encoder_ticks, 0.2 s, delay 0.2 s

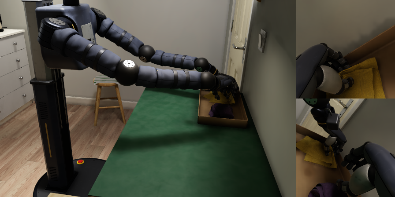R joints 68 15 -69 40 127 -39 -73, 741 -13 896, 25 44 -86, 42 75 50, 30, tips 15 24 124, 21 69 125, 4 69 125, -13 70 121, -27 72 109. L joints 56 4 -35 40 3 -40 35, 809 144 830, 30 2 -95, -95 -6 -30, 14, tips 15 -33 124, 21 -61 125, 4 -62 125, -13 -62 121, -28 -64 110. Torso joints 677. Base. Camera 605 -1211 1360, -15 91 -39, 99 17 1
2818,2213,1259,2507,3498,1606,1219,30,15,24,124,21,69,125,4,69,125,-13,70,121,-27,72,109,2683,2096,1644,2503,2080,1592,2450,14,15,-33,124,21,-61,125,4,-62,125,-13,-62,121,-28,-64,110,677,0,0,2048

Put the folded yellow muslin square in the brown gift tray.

2818,2214,1258,2509,3497,1607,1221,30,15,24,124,21,69,125,4,69,125,-13,70,121,-27,73,109,2673,2131,1627,2607,2096,1534,2455,28,15,-26,124,21,-68,125,4,-68,125,-13,-69,121,-28,-71,110,676,0,0,2048
